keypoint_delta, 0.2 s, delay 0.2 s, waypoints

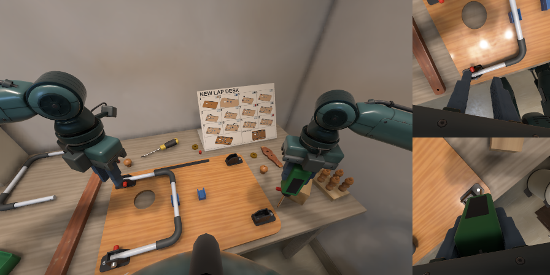R 242 365 266, 0 100 0, 97 0 -26, 42. L -226 320 231, 0 100 -1, 95 -1 -32, 28. Base. Head 0 40. Camera 593, 0 64 77, 100 0 0

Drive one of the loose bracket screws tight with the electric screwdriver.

R487525494511499498492499501 L499500499501501502501501501 B500501501 E502500
